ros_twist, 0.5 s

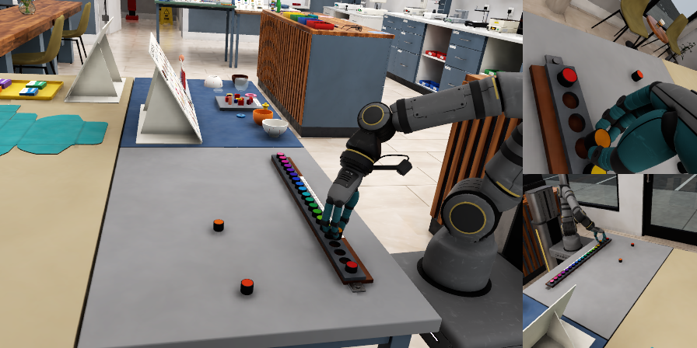R 338 -16 848, 0 -1 -100, 84 54 0, 14, tips 13 27 104, 20 54 105, 6 53 105. Base. Camera 700 678 1280, -26 -88 -40, -97 25 7

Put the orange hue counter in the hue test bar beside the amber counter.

twist: {linear: {x: 0.002, y: 0.000, z: -0.034}, angular: {x: 0.00, y: 0.00, z: 0.00}}
gripper: {position: 0.014}
thumb: {thumb_x: -0.002, thumb_y: -0.021, thumb_z: 0.006}
index: {index_x: 0.002, index_y: 0.013, index_z: 0.003}
middle: {middle_x: 0.000, middle_y: 0.009, middle_z: 0.002}
cmd_vel: {linear: {x: 0.000, y: 0.000}, angular: {z: 0.000}}
